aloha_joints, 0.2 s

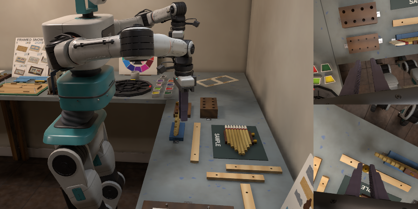R joints 103 32 -108 105 -82 77 -124, 436 -121 149, 0 -1 -100, -25 97 -1, 17. L joints 94 59 -77 113 -82 104 -127, 408 269 249, 0 0 -100, -4 -100 0, 24. Torso joints 394. Base. Camera 447 -1201 628, -9 92 -37, 100 9 -3
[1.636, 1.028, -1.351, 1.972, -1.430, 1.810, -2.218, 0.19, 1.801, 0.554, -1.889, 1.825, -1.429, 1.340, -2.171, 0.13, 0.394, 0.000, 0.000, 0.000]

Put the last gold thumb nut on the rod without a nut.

[1.634, 1.029, -1.352, 1.973, -1.431, 1.807, -2.218, 0.19, 1.812, 0.427, -1.830, 1.794, -1.390, 1.371, -2.336, 0.00, 0.395, 0.000, 0.000, 0.000]
